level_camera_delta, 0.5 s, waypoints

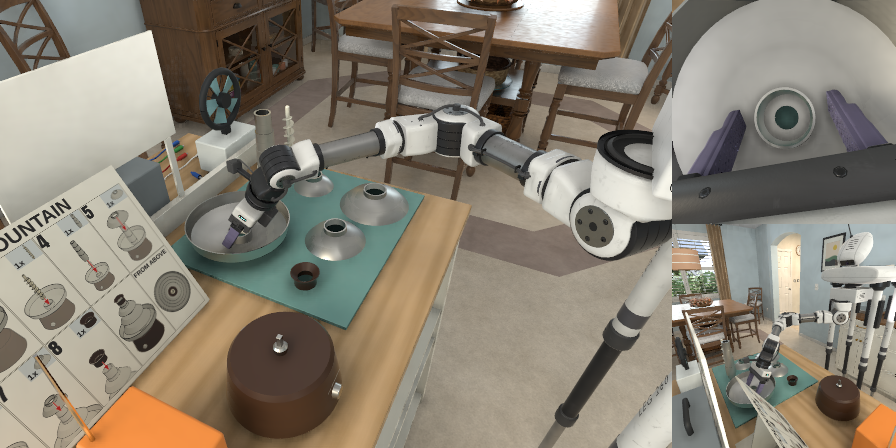R -212 624 768, -49 85 20, 38 0 93, 78. Base. Camera 654, 0 62 79, 100 0 0

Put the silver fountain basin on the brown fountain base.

R500499500500500500458 B500500500
